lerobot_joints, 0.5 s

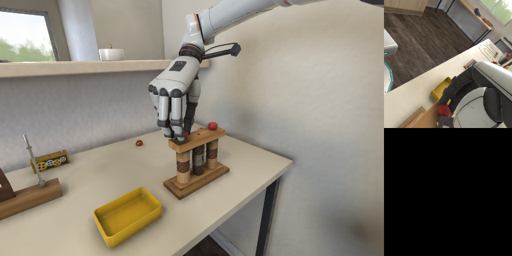R joints 12 18 80 -12 125 -165, 550 5 177, 1 0 -100, -33 94 0, 19, tips 22 46 176, 34 88 178, 8 85 178, -14 60 79, -31 59 72. Torso joints 347. Base. Camera 186 276 360, 72 -60 -36, -65 -76 -1
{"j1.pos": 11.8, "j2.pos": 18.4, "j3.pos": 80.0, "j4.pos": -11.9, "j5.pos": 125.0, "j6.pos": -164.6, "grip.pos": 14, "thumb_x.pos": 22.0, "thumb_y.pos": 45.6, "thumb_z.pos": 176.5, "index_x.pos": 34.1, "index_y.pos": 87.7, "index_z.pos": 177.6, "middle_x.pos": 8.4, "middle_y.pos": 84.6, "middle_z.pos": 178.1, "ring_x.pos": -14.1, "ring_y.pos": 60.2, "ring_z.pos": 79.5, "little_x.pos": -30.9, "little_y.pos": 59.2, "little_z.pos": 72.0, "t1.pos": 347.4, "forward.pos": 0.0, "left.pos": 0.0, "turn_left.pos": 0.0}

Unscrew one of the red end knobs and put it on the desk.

{"j1.pos": 14.3, "j2.pos": 11.0, "j3.pos": 89.3, "j4.pos": 1.6, "j5.pos": 107.7, "j6.pos": -140.5, "grip.pos": 17, "thumb_x.pos": 22.1, "thumb_y.pos": 43.4, "thumb_z.pos": 176.8, "index_x.pos": 33.7, "index_y.pos": 89.8, "index_z.pos": 177.7, "middle_x.pos": 8.5, "middle_y.pos": 87.2, "middle_z.pos": 178.4, "ring_x.pos": -14.1, "ring_y.pos": 59.3, "ring_z.pos": 79.5, "little_x.pos": -30.3, "little_y.pos": 59.2, "little_z.pos": 72.0, "t1.pos": 347.5, "forward.pos": 0.0, "left.pos": 0.0, "turn_left.pos": 0.0}
